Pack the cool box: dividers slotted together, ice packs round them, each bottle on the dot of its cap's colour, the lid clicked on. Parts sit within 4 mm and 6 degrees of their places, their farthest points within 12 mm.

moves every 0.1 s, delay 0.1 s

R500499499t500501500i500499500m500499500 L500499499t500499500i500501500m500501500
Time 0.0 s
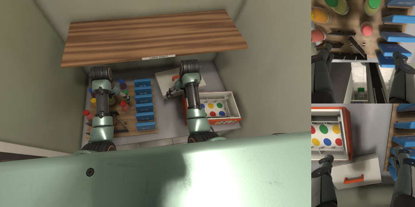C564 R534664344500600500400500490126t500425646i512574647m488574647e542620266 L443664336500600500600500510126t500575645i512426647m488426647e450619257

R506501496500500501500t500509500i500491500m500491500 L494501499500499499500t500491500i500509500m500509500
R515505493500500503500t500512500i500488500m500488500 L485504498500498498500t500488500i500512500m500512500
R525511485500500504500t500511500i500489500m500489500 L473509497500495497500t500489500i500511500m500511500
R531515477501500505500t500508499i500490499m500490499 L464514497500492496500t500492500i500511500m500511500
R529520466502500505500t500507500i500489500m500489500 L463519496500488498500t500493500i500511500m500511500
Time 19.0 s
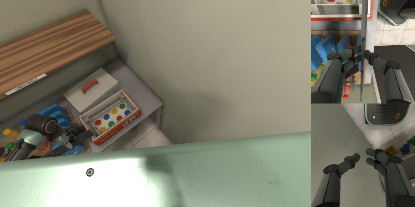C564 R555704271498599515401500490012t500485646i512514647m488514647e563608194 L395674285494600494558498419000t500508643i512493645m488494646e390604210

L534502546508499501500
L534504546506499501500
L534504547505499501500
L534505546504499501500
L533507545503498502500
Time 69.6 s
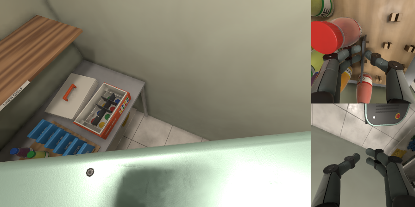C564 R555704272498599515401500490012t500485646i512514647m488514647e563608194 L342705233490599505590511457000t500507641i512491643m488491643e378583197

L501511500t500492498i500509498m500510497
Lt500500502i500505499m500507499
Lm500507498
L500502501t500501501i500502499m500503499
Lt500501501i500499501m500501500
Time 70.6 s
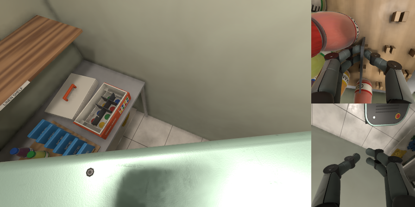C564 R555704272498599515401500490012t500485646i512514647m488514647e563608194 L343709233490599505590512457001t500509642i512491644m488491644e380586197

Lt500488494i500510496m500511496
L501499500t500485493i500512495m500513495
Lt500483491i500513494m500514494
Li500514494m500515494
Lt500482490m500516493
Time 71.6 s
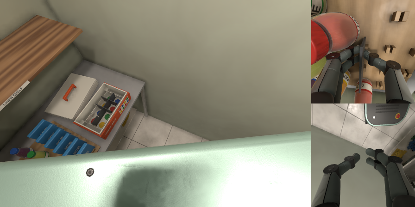C564 R555704271498599515401500490012t500485646i512514647m488514647e563608194 L343707233490599505589512457000t500507642i512492644m488492645e379584197

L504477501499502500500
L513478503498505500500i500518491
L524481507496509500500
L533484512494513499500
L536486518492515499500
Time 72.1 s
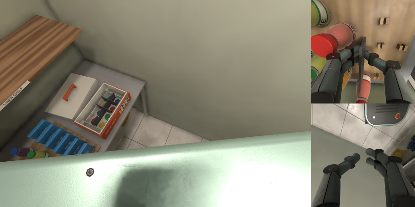C564 R555704272498599515401500490012t500485646i512514647m488514647e563608194 L351698236490600501584509446000t500507642i512492645m488492645e371570199

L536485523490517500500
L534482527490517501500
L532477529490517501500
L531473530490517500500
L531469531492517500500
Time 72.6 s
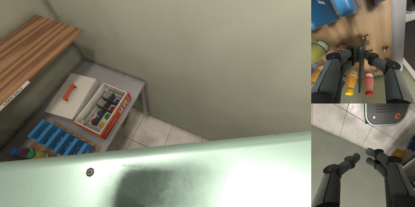C564 R555704271498599515401500490012t500485646i512514647m488514647e563608194 L368688249488598487564498423000t500507642i512492645m488492645e370572202

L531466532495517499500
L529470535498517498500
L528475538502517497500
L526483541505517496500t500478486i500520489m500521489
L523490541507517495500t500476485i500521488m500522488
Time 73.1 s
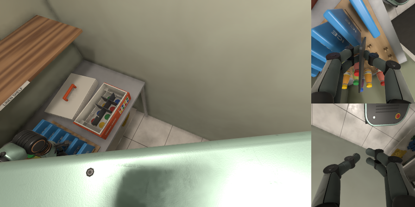C564 R555704271498599515401500490012t500485646i512514647m488514647e563608194 L382674267487599490537496407000t500507642i512492645m488492645e371578206

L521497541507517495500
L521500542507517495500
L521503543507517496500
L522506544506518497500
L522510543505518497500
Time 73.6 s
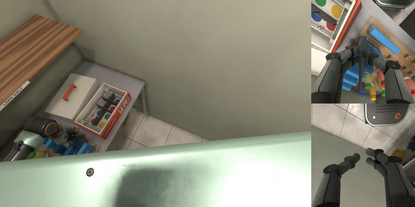C564 R555704271498599515401500490012t500485646i512514647m488514647e563608194 L392675289495600505507505400000t500507642i512492644m488492645e387601209

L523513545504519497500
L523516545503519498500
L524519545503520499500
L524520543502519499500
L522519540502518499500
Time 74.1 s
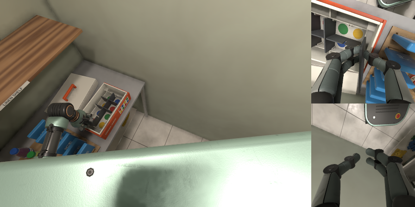C564 R555704271498599515401500490012t500485646i512514647m488514647e563608194 L404684312502599510474510404000t500507642i512492644m488492645e410619227

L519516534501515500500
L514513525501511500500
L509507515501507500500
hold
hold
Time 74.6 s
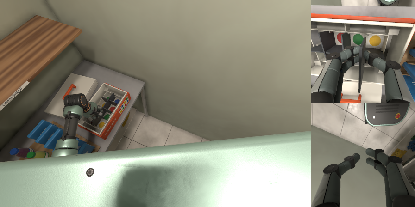C564 R555705271498599515401500490012t500485646i512514647m488514647e562608193 L411690324504599511458512410000t500507642i512492644m488492645e419622239

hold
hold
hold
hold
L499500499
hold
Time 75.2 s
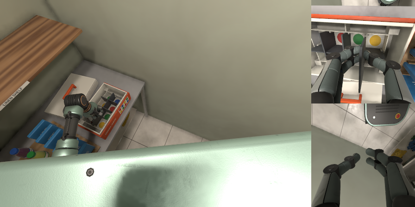C564 R555704271498599515401500490012t500485646i512514647m488514647e563608194 L411690324504599511458512410000t500507642i512492644m488492645e419622239

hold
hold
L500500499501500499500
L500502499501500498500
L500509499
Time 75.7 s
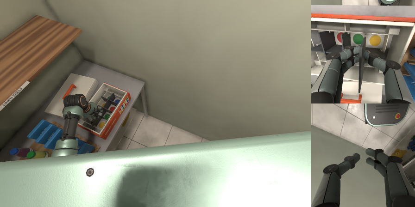C564 R555704271498599515401500490012t500485646i512514647m488514647e563608194 L410690324505599512458513410000t500507642i512492644m488492645e418621239

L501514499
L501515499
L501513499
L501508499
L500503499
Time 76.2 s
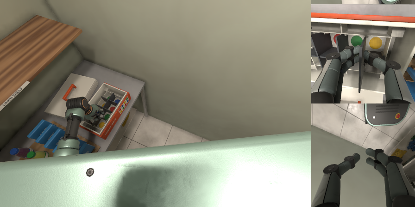C564 R555704271498599515401500490012t500485646i512514647m488514647e563608194 L410697324506599512458513410000t500507642i512492644m488492645e419622240

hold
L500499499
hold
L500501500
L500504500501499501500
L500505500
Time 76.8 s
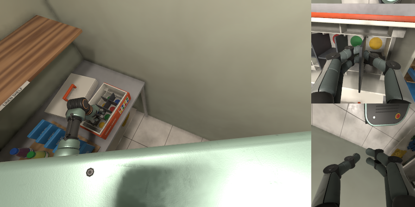C564 R555704271498599515401500490012t500485646i512514647m488514647e563608194 L410698324506599512458513410000t500507642i512492644m488492645e420622240

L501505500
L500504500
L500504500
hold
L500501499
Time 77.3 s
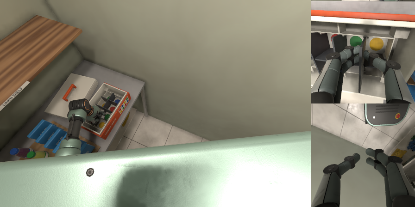C564 R555704271498599515401500490012t500485646i512514647m488514647e563608194 L410701324505599513459514410000t500507642i512492644m488492645e420622241

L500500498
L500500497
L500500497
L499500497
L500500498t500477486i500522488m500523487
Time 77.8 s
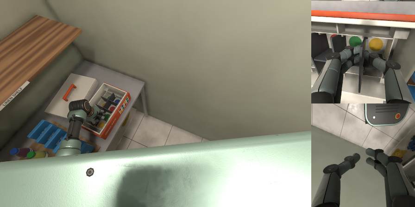C564 R555704271498599515401500490012t500485646i512514647m488514647e563608194 L410701323505599513459514410000t500507642i512492644m488492645e420622240

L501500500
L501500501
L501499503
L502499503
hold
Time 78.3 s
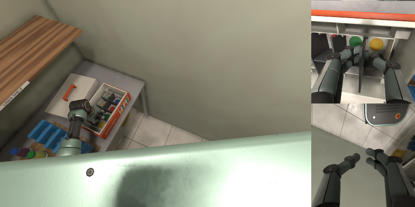C564 R555704271498599515401500490012t500485646i512514647m488514647e563608194 L410702324505599512459513410000t500507642i512493644m488493645e421622242

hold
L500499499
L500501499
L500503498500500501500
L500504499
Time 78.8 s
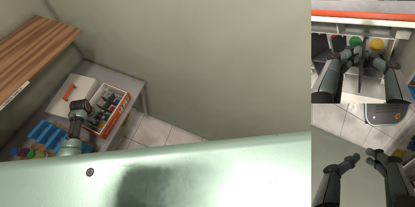C564 R555704271498599515401500490012t500485646i512514647m488514647e563608194 L410702324505599513459513410000t500507642i512493644m488493645e421622242

L500505499
L500505499
L500505499
L500505499
L500505499
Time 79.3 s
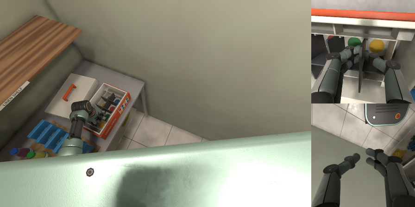C564 R555704271498599515401500490012t500485646i512514647m488514647e563608194 L410705324504599512459513410000t500507642i512493644m488493645e421622243

L500505499
L500505499
L500505499
L500505500
L500504499
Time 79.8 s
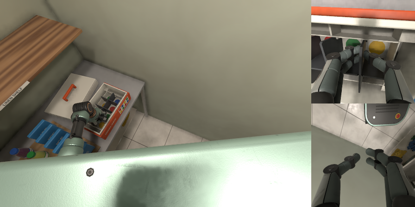C564 R555704271498599515401500490012t500485646i512514647m488514647e563608194 L410708324504599512459513410000t500507642i512493644m488493645e422622244

hold
L500501499
hold
hold
Lt500488494i500512494m500512494
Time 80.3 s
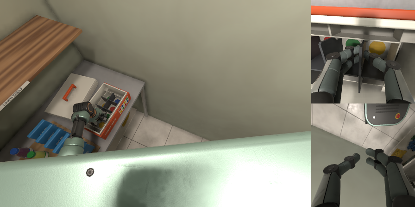C564 R555705271498599515401500490012t500485646i512514647m488514647e562608194 L410709324504599513459513410000t500508643i512492644m488492645e422622244

L500500499t500500501i500501500m500501500
Lt500501500i500499500m500499500
L500499499t500502500i500497500m500497500
L500493499t500503499i500497499m500497499
L501484499t500509500i500491500m500490500
L500473499t500517501i500485501m500485501
L500467497500501500500t500514502i500486502m500486502
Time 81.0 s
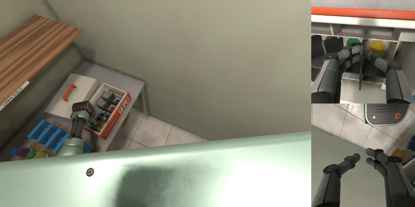C564 R555704271498599515401500490012t500485646i512514647m488514647e563608194 L410704324504599512459513410012t500515643i512486644m488485645e421622241

L498465491501506500500t500510502
L495467484501511500500
L492474477500516501500
L491483474500519501500m500499500
L491490472500521501500
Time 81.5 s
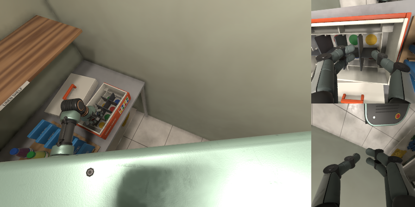C564 R555704271498599515401500490012t500485646i512514647m488514647e563608194 L408689317505599513444513418036t500527645i512474646m488474647e413620230

L491492472501520500500
L491493472500520501500
L492494473500520501500
L493495473500520501500
L493495473500520501500
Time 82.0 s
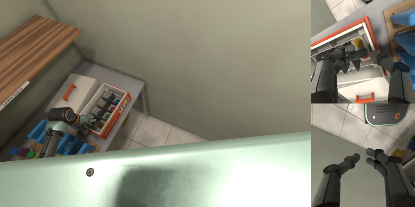C564 R555704271498599515401500490012t500485646i512514647m488514647e563608194 L403686303508599511418513444036t500527645i512474646m488474647e402614217

L493494474500520501500
L493495473499520501500
L493495474499520501500
L494496475500520501500
L494497475500520502500
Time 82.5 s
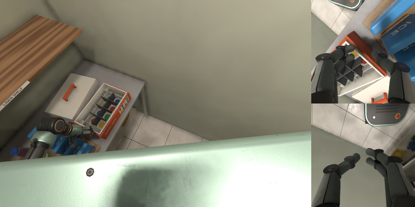C564 R555704271498599515401500490012t500485646i512514647m488514647e563608194 L399683290509599507404511476036t500527645i512474646m488474647e391604208

L494498476499520502500
L494499478499520501500
L494500479499520501500
L495501479498520502500
L495501480498519502500
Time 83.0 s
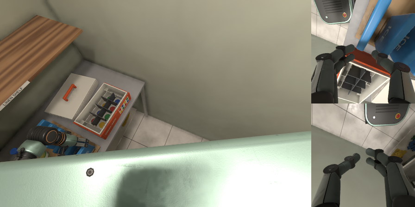C564 R555704271498599515401500490012t500485646i512514647m488514647e563608194 L396683278509600503401508512036t500527645i512474646m488474647e384594203

L495501480498519502500
L496501482499517501500
L497501486499514501500
L498500490499511501500
L500500495
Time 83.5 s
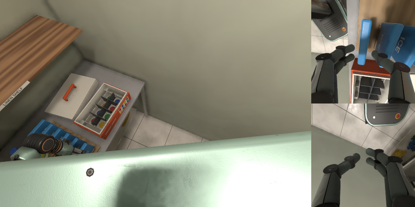C564 R555704271498599515401500490012t500485646i512514647m488514647e563608194 L394684269506600498409506540036t500527645i512474646m488474647e380588200

hold
hold
hold
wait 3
L501499501
hold
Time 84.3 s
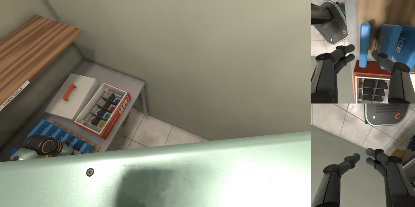C564 R555704271498599515401500490012t500485646i512514647m488514647e563608194 L394684268506600498410506543036t500527645i512474646m488474647e380588200

hold
hold
L501508500500501500500t500498500i500501500m500502500
L501516500t500490497i500507498m500508498
L501517500t500496499i500503500m500503499
L501514500t500489497i500509498m500509498
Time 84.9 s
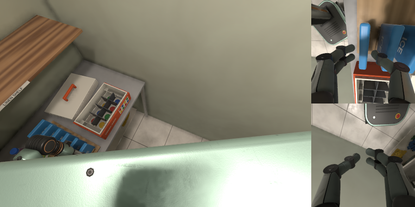C564 R555704271498599515401500490012t500485646i512514647m488514647e563608194 L394688268506600498410506544028t500522644i512477645m488477646e386594199

Lt500504502i500498501m500498501
L501502500i500497501m500497501
L500500500t500507502
hold
Lt500501500
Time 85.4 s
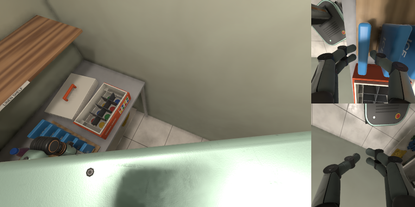C564 R555704271498599515401500490012t500485646i512514647m488514647e563608194 L394691268506600498410506544031t500525645i512477646m488477646e388596199

Lt500495500i500504500m500504500
L501500500t500494500
Lt500491497i500507498m500507498
Lt500497500i500503500m500503500
L500500500t500501501i500504501m500504501
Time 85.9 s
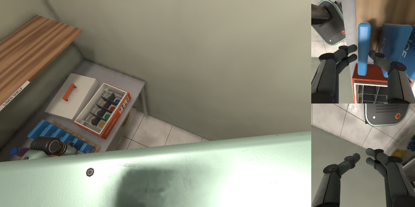C564 R555704271498599515401500490012t500485646i512514647m488514647e563608194 L394692268506600498410506544020t500519644i512481646m488481646e388597199

Lt500498500i500501500m500501500
Lt500484493i500511496m500511496
L501499500t500472485i500520491m500520491
L501497500t500470483i500523489m500523489
L501489500t500470484i500525489m500525489
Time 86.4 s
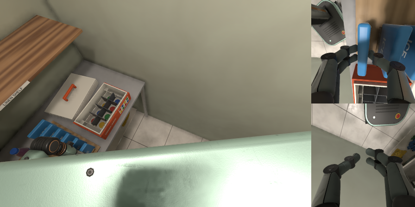C564 R555704271498599515401500490012t500485646i512514647m488514647e563608194 L394692268506600498410506544016t500516644i512483646m488483646e388597199

L501481501t500471484
L503472503
L505464507
L511458516499500501500
L516455525
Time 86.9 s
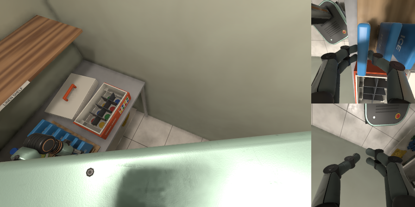C564 R555704271498599515401500490012t500485646i512514647m488514647e563608194 L395680270505600498410506544015t500516644i512483646m488483646e377585203

L521457534
L522464538
L523477544501499500500
L523488547
L524496549502499499500
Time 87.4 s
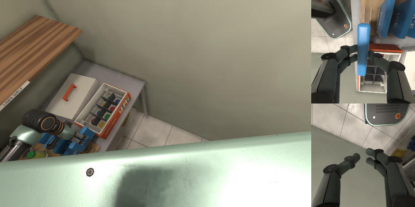C564 R555704271498599515401500490012t500485646i512514647m488514647e563608194 L405663289505600498410505543015t500516644i512483646m488483646e390605214

L526499552
L526500552
L526497548500500500500
L522494538499500500500
L517493526499499501500
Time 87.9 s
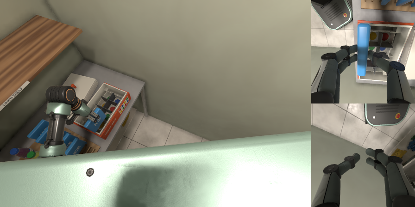C564 R555704271498599515401500490012t500485646i512514647m488514647e562608193 L417662314506600499410506543015t500516644i512483646m488483646e418621239

L510494514
hold
hold
hold
hold
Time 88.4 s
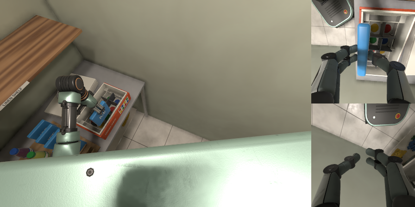C564 R555704271498599515401500490012t500485646i512514647m488514647e563608194 L420661320505600498409506542015t500516644i512483646m488483646e422622244

hold
hold
L500498498
hold
hold
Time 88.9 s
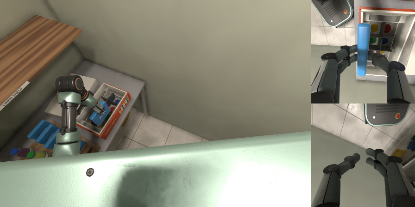C564 R555705271498599515401500490012t500485646i512514647m488514647e563608194 L420661319505600498409506542015t500516644i512483646m488483646e422622244

hold
L500508499
L500519499501500499500
L501531498t500472485i500525488m500525488
L500539498
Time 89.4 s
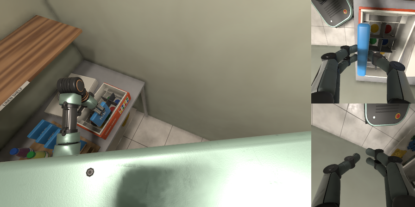C564 R555704271498599515401500490012t500485646i512514647m488514647e563608194 L420666319506600498409506542015t500516644i512483646m488483646e423622242

L501544499
L501542499
L501534499
L500524499
L500515500
